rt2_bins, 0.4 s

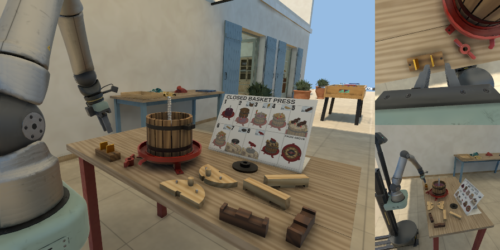R 403 326 141, 29 -3 -96, -12 -99 0, 32. Base. Camera -27 -483 361, 74 63 -23, 65 -76 1

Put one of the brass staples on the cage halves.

0 123 139 122 127 127 142 182 128 128 128
